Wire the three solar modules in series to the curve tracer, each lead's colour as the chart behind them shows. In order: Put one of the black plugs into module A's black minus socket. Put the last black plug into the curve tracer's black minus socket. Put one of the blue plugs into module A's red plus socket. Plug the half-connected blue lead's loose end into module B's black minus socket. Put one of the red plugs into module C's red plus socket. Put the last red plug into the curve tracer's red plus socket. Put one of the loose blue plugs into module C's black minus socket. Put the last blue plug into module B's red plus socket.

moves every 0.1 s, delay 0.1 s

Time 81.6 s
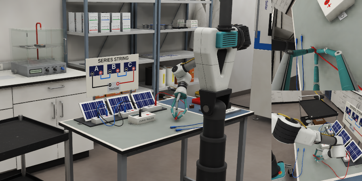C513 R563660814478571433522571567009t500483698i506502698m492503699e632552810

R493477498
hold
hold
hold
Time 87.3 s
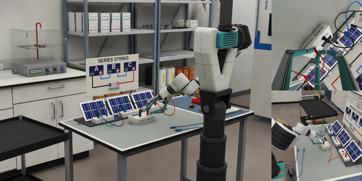C513 R522653810443570543441429537016t500483698i504510698m490511700e638561808

R504518498t500499501
R503516499
Rt500499501
hold
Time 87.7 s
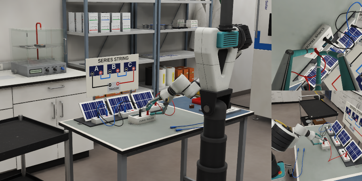C513 R523654809442569543442428537023t500482699i504515698m489516700e639562807

hold
R499504502e498494502
R497495504e498490503
R495489505e499487504
R496488503i487491495m515490495
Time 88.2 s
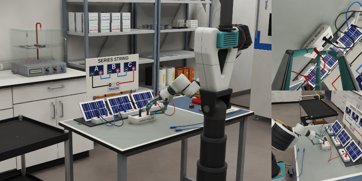C513 R522653810442570543441428537018t500482699i505511698m490512700e638561808

R497490501i487497496m513497496
Ri486501496m512501497
Rm511502497
hold
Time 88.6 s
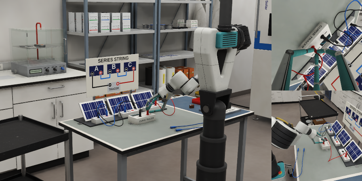C513 R521651811444571542440430539010t500482699i506503698m491505700e638558809

hold
R500496499t500501500i510506501m494504500
Ri512507501m492505500
R501497498i514508502m492506500
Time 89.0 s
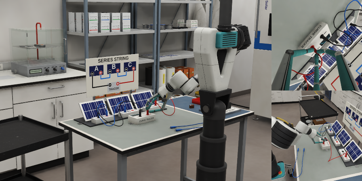C513 R521650811443571542440430538014t500483699i508506698m489507699e638558809

R502498497i505502501m496502500
R506492494499500499500i499499500m500499500
R511484491498500497500m502499500
R517474486495501495500
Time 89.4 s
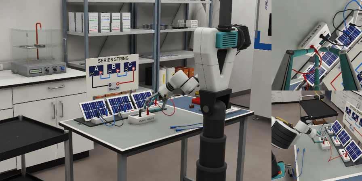C513 R522649811444571542440430538025t500483699i517510700m483510699e638557809

R523468483492503493500m501500500e520474501
R525472483488507494500e521475500
R525480485483512496500e520479498
R523490488479518498500e519486497
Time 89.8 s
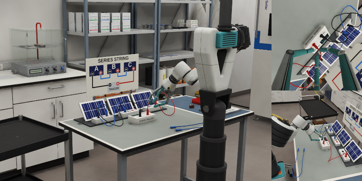C513 R529640806450578537437437546022t500483699i516509699m485509699e644550809

R522496490477522500500e520490496
R522500491475524501500e522491495
R521501492475525502500
R521501493474525502500
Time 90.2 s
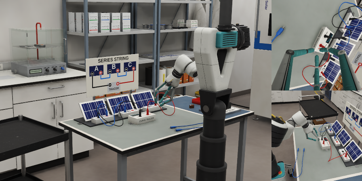C513 R538639801458587526451454574022t500483699i516509699m485509699e650546808

R522502492475525501500
R522502492475525501500
R522503492475525501500
R522504493475525502500
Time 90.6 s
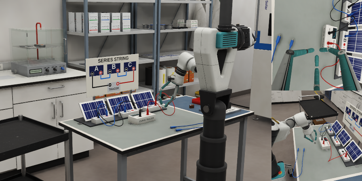C513 R547640798461592509482483597022t500483699i516509699m485509699e661544804

R523505493474525502500
R523507493474525502500
R523508493475525502500
R523510492475525502500
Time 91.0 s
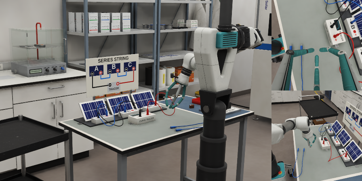C513 R554642795460591494509511599022t500483699i516509699m485509699e668543801

R523510492475525501500
R524511492475525501500
R523510492475525502500
R524511492475525502500
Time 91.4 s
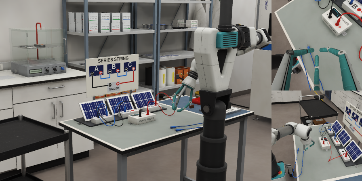C513 R562646791453585478540543581022t500483699i516509699m485509699e679542795

R524511491475524502500
R522510492477523501500
R519509492479520501500
R515507493484516501500
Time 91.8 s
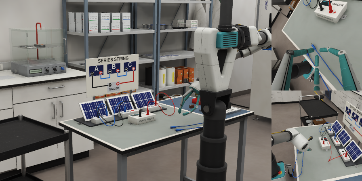C513 R569649789444577470556562555022t500483699i516509699m485509699e684542791

R511505494488512501500
R506502496
hold
hold
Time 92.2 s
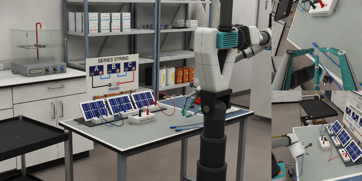C513 R573651787438571468563570534022t500483699i516509699m485509699e686541789

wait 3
R499499498
hold
R499499498
hold
hold
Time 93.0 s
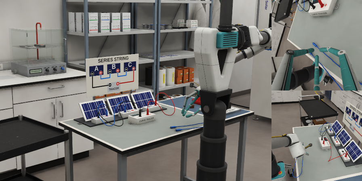C513 R573651787438571468563570533022t500483699i516509699m485509699e686541789

R494504494
R488511490
R479520485499501500500e478508517
R474526482e469510522
R473528481e467514521
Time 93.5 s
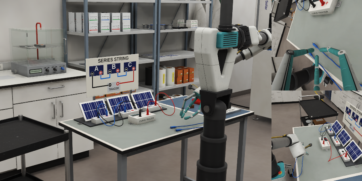C513 R568656784438571467563571532022t500483699i516509699m485509699e679544794

R476526483e469514518
R482521486e477513512
R487515490e485511507
R492511493e492510503
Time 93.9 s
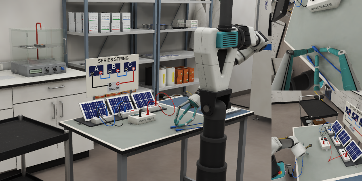C513 R561664780438571467563571532022t500483699i516509699m485509699e671548799

R495507495
R497505495i501503501
Ri501505502m498505502
Ri502507502m498507502
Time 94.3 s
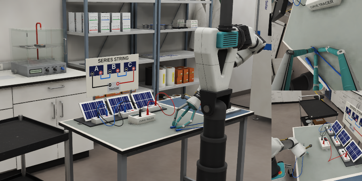C513 R559667779437571468563571532017t500483699i513504698m487504698e669550800

Ri503508503m497508503
Ri504509503m497510503
Rt500499500i484495496m517495496
Ri479494494m521494494
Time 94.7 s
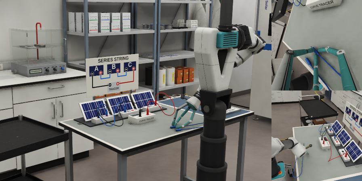C513 R559667779437571468563571532017t500483699i513504698m487504698e669550800

Ri482495495m518495495
Ri486500497m514501497
Rt500502500i487502497
Rm513502497
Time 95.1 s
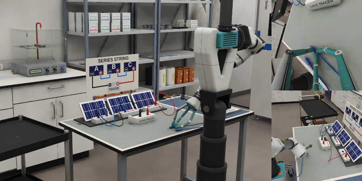C513 R559668779437571467563571532010t500481699i507500697m493500697e669550800

Rt500503501
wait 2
Rt500499498
hold
Rt500498497
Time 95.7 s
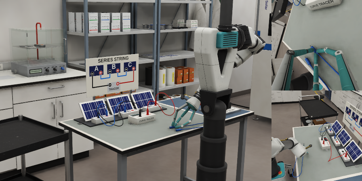C513 R559667779437571467563571532009t500482699i507501697m493500698e669550800

Rt500500499
Rt500500501
hold
R500496497
R499490497
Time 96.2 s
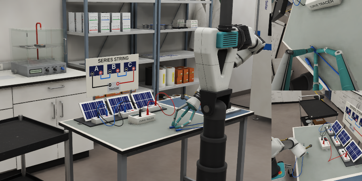C513 R559667779437571467563571532009t500482699i507501698m493500698e669550800

R498477500
R496466504
R496462506
R496466506
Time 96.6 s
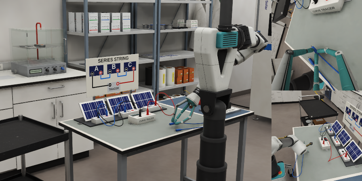C513 R558658780437571468563571532010t500482699i507503698m493502698e673547798

R497477503
R498489500
hold
hold
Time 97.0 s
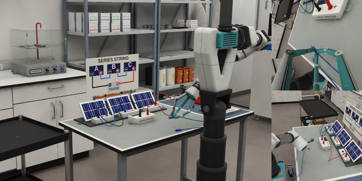C513 R557653782437571467563571532010t500482699i507503698m493503698e675545797

hold
R495495507506495499500
R490491518513490498500
R484486528520484496500
R482485533524480495500
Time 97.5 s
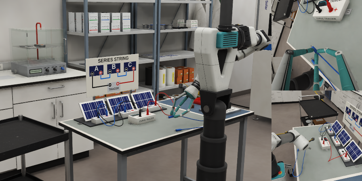C513 R556651786441574469561566543010t500482699i507503698m492503699e673545798

R480483536527478495500
R481484537527478495500
R480483538527478495500e475491513
R481484538527478495500e475492512
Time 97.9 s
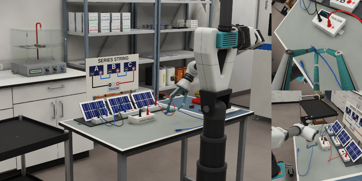C513 R551648798451584479551548571010t500482699i507503698m492503699e667544801

R481484537527477495500e475493511
R482485536527477495500e478495509
R482487536528477495500e479496508
R482489536528478495500e477496508
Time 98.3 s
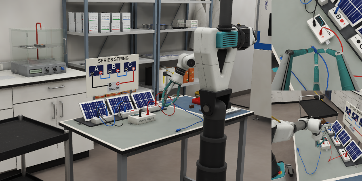C513 R544643814461592497527514595010t500482699i507503698m492503699e656541806

R482492536527478495500
R482494536527478495500
R482495537527478495500
R483497536527478495500
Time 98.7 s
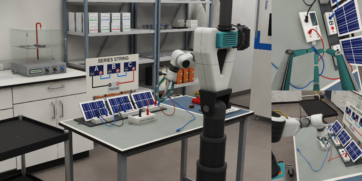C513 R538640829465592517500481598010t500482699i507503698m492502699e648541809

R484497536527478495500
R484497536527477496500
R484497536527477496500e489505502
R484499536527478495500e488505502
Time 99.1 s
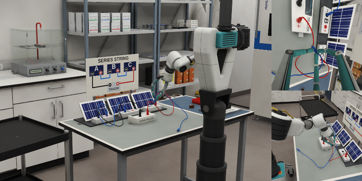C513 R532639844463585536473453584010t500482699i507503698m492502699e643543810

R485502533525480496500
R486505529521483497500
R491511520514488498500
R493514512508494499500
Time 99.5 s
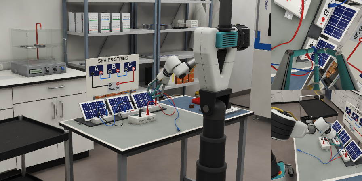C513 R527640856457575549453434559010t500482699i507503698m492502699e639546810

R495515505
R497511502
R499506501
hold
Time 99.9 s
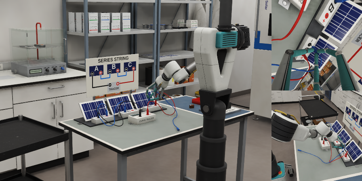C513 R525645859456573551450432554010t500482699i507503698m492502699e637549810

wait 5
R500498499
hold
hold
R501502499502496497500
R502504499504493495500
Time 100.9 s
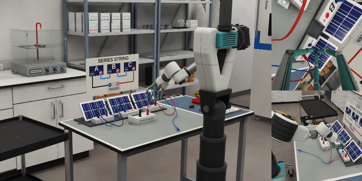C513 R525645860455573551451432554010t500482699i507503698m492502699e637549810

R501504499504494496500
hold
R499501500
R499502501
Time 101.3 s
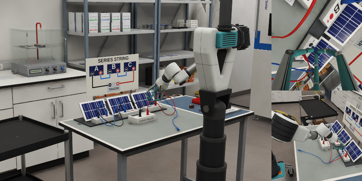C513 R525647860455573551444432548010t500482699i507503698m492502699e636549810

R499503502
R499503503
R499502502
R500501501
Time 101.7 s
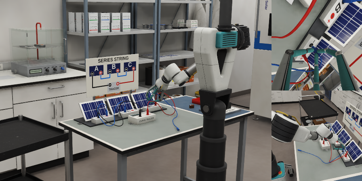C513 R525648861455573551444432548010t500482699i507503698m492502699e635550810

R500501499
hold
hold
hold
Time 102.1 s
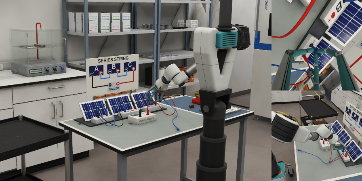C513 R525649861455573551445432548010t500482699i507504698m492502699e635551810

hold
hold
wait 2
R501503498
R502507497e497503500
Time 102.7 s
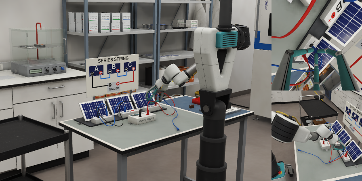C513 R525649861455573551445432548010t500482699i507504698m492503699e635551810

R502510496
R502512496
R502513496
R502514495
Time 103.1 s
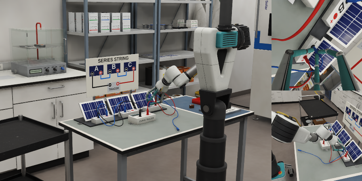C513 R525652861455573552445432548013t500482699i506508698m492506699e635551810

R503515495
R503518495
R503520495
R503521495
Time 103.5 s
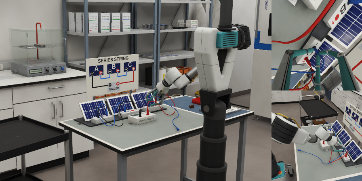C513 R526654859455572553445431548019t500482699i506513699m491512699e635554810

R502519497
hold
hold
hold
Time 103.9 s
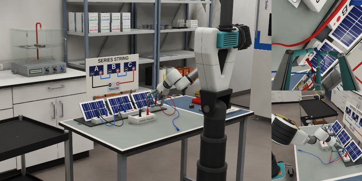C513 R526655859454571553446430547022t500482699i506516698m491514699e635555809

R499506501
R497496504
R496490505
R496488504e496487503
R497490502i486495495m513497496
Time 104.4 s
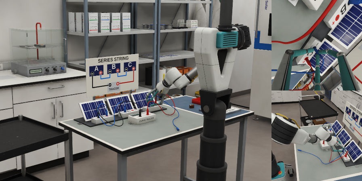C513 R525653860455573552445432548013t500482699i508507698m493506699e635553810

Ri486500496m511501497
Rm510504497
hold
hold
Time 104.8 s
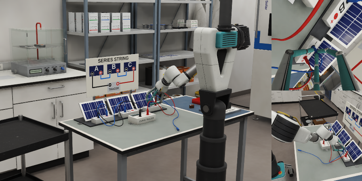C513 R525652861456574551444433549011t500482699i508505699m493503699e634551810

Rt500501500i509505501m491506501
Ri510506501m489507501
R501496498i511506501m488508501
R502498497i504501500
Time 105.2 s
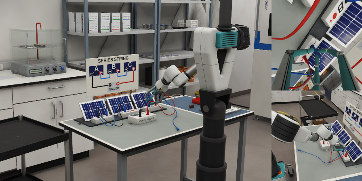C513 R524651861455573551445432548022t500483699i515509699m486509699e634551810

R505493494499500499500i499499500m495503501
R508486491498500498500
R513475485496500496500i498499500m499500500
R517469479492501493500e517478500
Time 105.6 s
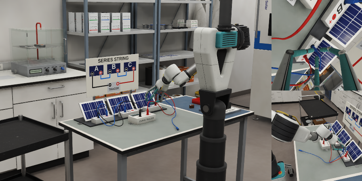C513 R526648859456575550444434549026t500483699i516509699m480512700e637547810

R518469472487503491500m503498500
R518475466483505490500m504498500
R518485461479508489500m504498500
R517493458475511488500
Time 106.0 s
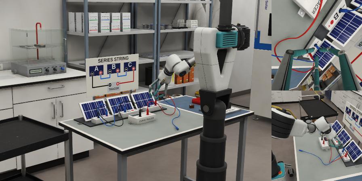C513 R533639849466585539440448561024t500483699i515509699m483510700e641539811

R517497456473512487500
R517499456471513486500
R517501455471513486500
R517503456471513487500e481491501
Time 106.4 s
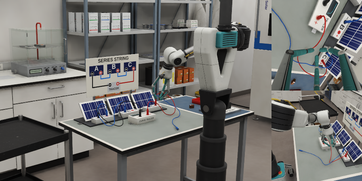C513 R540639835481597517444475579023t500483699i515509699m485509700e638534811

R517506456471513487500
R517508457471513487500
R518511456471513487500
R518514456472513487500
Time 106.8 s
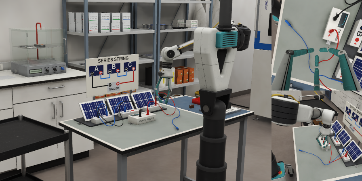C513 R547642818496599485456512589023t500483699i515509699m485509700e632532812

R519517456472513487500
R518517457472513487500
R517516460474512488500e487525499
R515514465477511490500e488522499
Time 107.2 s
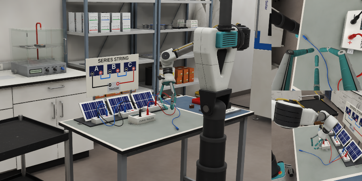C513 R554647801506588453475547585023t500483699i515509699m485509700e627539812

R512512471482508492500
R510509478487506494500
R506504487492504496500
hold
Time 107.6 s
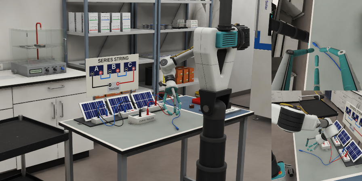C513 R559651789508572432491569572023t500483699i515509699m485509700e624546812

hold
hold
R500507492
R501515485500499500500
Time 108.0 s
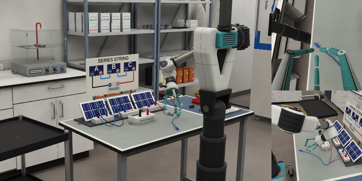C513 R559651788508571430492571570023t500483699i515509699m485509700e624546812

R502527475
R503533469500498500500
R503533470
R503528475e495515497
